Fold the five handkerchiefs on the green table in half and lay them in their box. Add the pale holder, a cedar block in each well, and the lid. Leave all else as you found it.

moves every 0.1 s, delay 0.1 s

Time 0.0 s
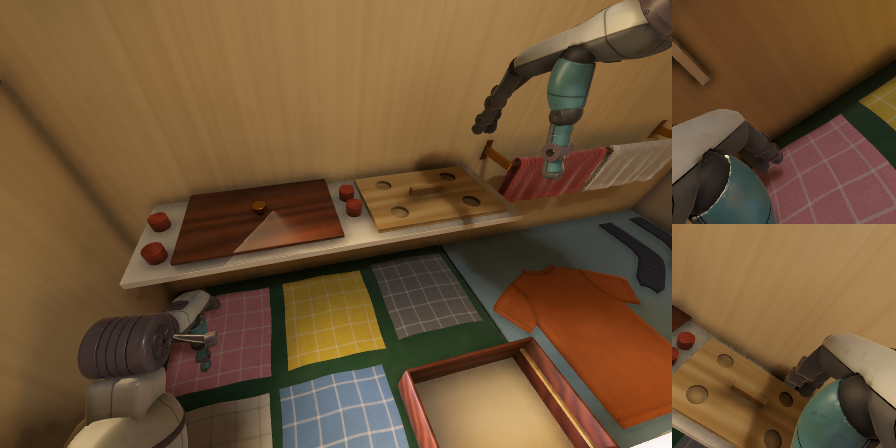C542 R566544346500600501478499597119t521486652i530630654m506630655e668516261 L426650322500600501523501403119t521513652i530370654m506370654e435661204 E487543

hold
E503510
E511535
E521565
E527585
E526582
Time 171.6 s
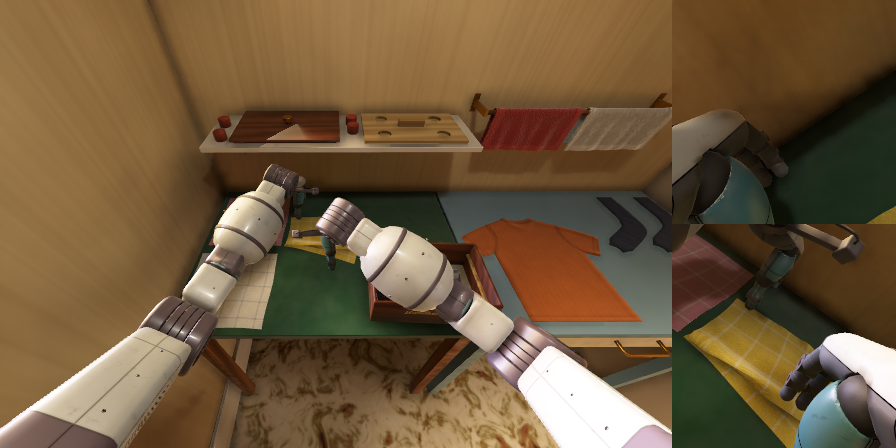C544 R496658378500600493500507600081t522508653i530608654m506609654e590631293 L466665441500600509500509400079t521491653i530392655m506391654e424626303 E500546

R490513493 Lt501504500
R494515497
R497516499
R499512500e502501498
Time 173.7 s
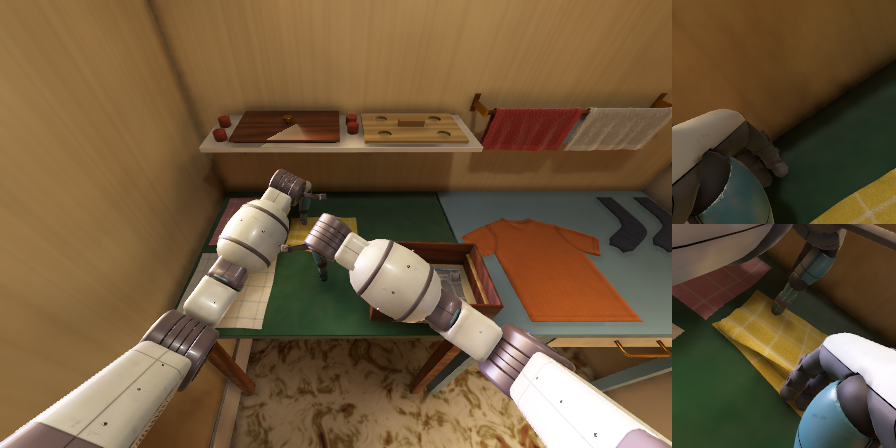C544 R491665374501600493500507600080t522507653i530609654m506608654e587633292 L472664433500599510500510401081t521493653i530392655m506391654e424631298 E500546

hold
hold
hold
R500502498
R500502496
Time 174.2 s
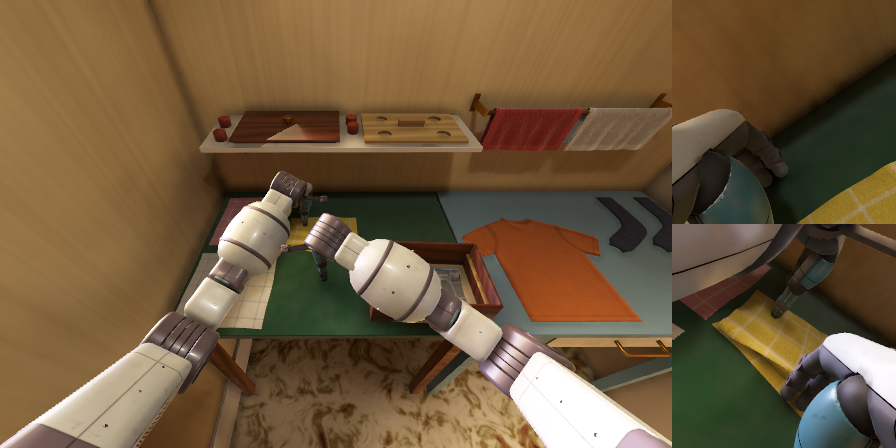C544 R491665374501600493500507600080t522507653i530609654m506608655e587633292 L473665432500600510500510400080t521492653i530392655m506391654e424632297 E500546

R501502494
R501503492 Lt501501500
R502503490m501498500
R502503489m501496500
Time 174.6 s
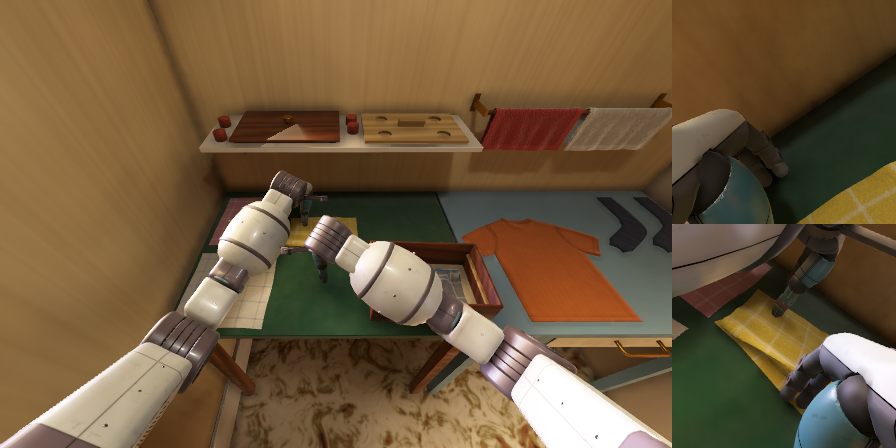C544 R491665372501600493500507600082t522507653i530609654m506612655e588634290 L473665432500600509500509400080t521492653i530392655m506391654e424632297 E500546

R502503489
R501502489m500495500
R501502489m500495500
R501502489m499495500
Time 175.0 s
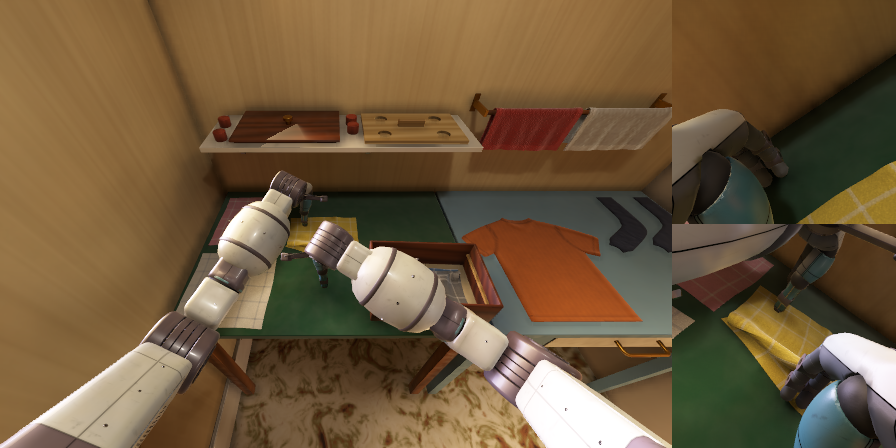C544 R492665368500600493500507600082t521507653i530609654m507611655e589635288 L473665432500600509500509400080t521492653i530392655m506391654e424632297 E500546

R502502489 Lt502502500
R502502489
R502502489
R501502489
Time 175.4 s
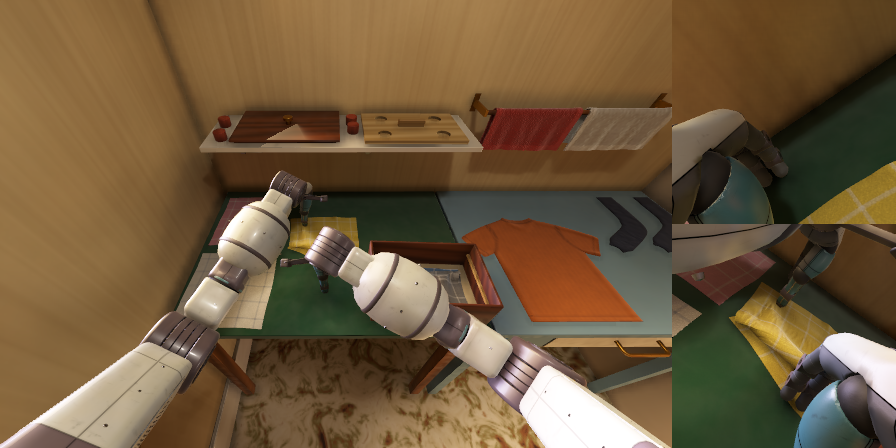C544 R492665364500600493500507600080t521507653i530609654m506608654e590636286 L473665432500600509500509400080t521492653i530392655m506391654e424632297 E500546

R501502489m500499500
R501502489
R502502490e505500497
R502502491m500499500
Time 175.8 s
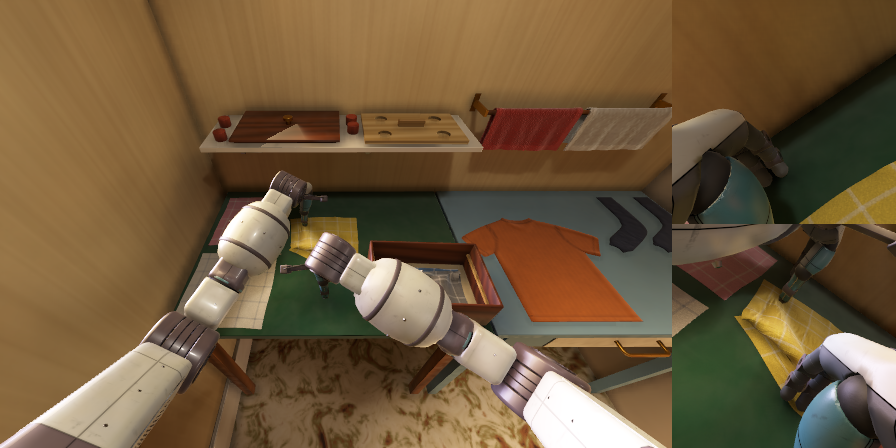C544 R492665360500600493500507600080t521507653i530609654m506608654e591637284 L473665432500600509499509400080t521492653i530392655m506391654e424632297 E500546

R502502493
R501502494
hold
hold
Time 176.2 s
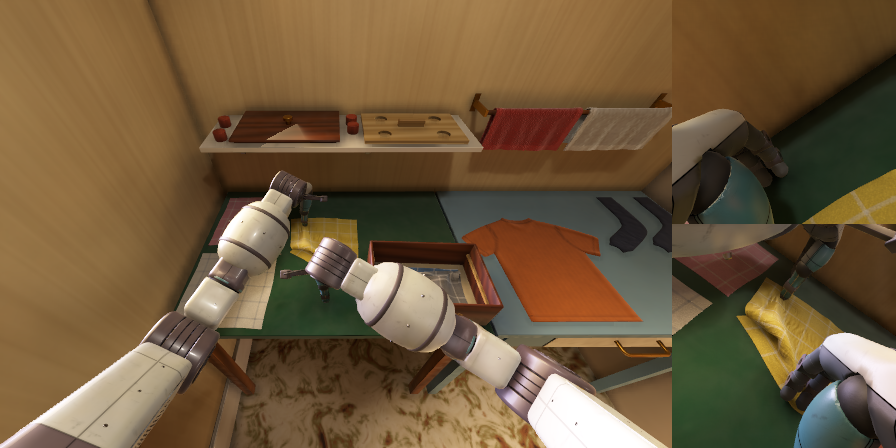C544 R493665357500600493500507600081t521507653i530609654m506609654e593637283 L473665432500600509499509400080t521493653i530392655m506391654e424632297 E500546

Ri500499500
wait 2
R502496500 L500498500
R505490500 L498493499499500500500
R509487503500500501500 L496487499498500500500
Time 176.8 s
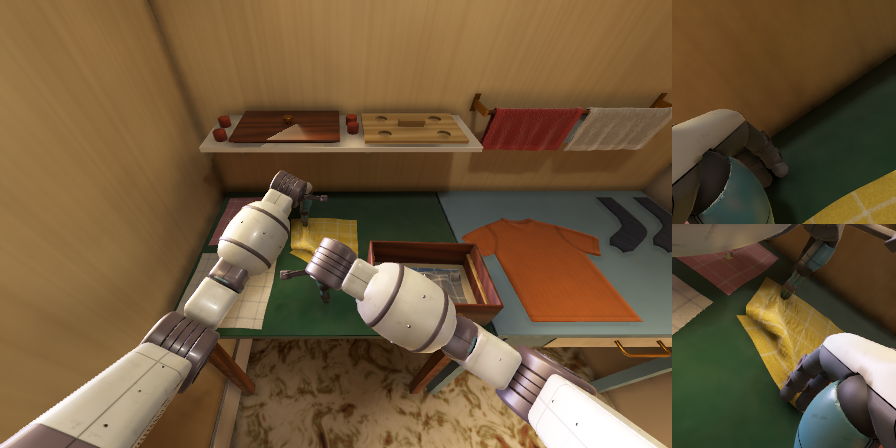C544 R493664356501600492500508600080t521507653i530608654m506608654e593637282 L473664432500600509499509400081t522493653i530392655m506391654e424632297 E500546

R512488505501500500500m500501500 L495485498498500500500t499499500
R516492511501500500500 L494487495498500500500
R520495518502500500500 L493489492498500500500
R522497524e516489504 L492490490497499500500
